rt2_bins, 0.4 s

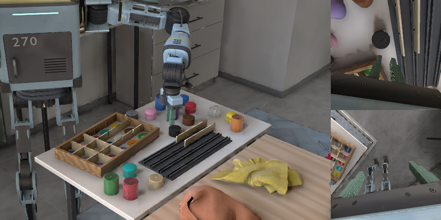R 385 -197 371, 0 0 -100, 0 -100 0, 110. L 378 482 85, 0 0 -100, 99 16 0, 22. Base. Camera 2035 0 1025, -86 24 -46, 25 97 3

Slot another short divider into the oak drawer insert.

0 128 128 128 128 128 128 0 119 191 130 127 128 187 205 128 128 128
